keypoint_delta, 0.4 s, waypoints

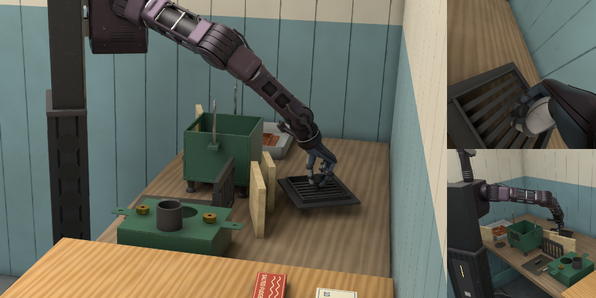R 260 621 1699, -10 99 -9, 89 12 44, 10, tips 13 27 104, 20 50 105, 4 48 105, -8 35 47, -18 35 43. Base. Camera 683, 1 30 95, 100 -3 0

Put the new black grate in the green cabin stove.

R500491503509502504492500495t502520492i498489496m500491495r500500500l501499501 B500500500
